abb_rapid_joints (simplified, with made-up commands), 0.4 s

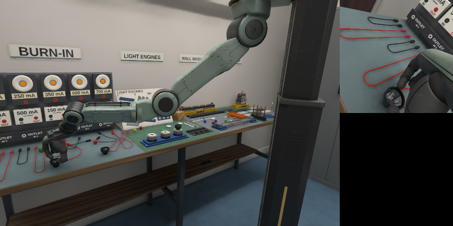R joints -34 43 47 -24 -58 41, 748 381 826, 4 0 -100, 100 1 4, 21, tips 23 28 129, 23 83 131, 8 53 77, -13 50 69. Torso joints 645. Base. Camera -24 826 1233, 44 -86 -24, -89 -46 2
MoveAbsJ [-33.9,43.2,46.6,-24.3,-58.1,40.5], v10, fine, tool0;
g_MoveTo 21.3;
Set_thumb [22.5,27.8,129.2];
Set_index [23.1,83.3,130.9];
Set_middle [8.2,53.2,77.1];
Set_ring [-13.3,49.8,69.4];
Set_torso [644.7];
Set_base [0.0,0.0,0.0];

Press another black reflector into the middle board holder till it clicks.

MoveAbsJ [-33.9,43.2,47.5,-24.1,-58.8,40.1], v10, fine, tool0;
g_MoveTo 6.2;
Set_thumb [23.5,37.6,126.0];
Set_index [24.6,73.3,127.4];
Set_middle [8.2,53.3,76.8];
Set_ring [-13.3,50.6,67.4];
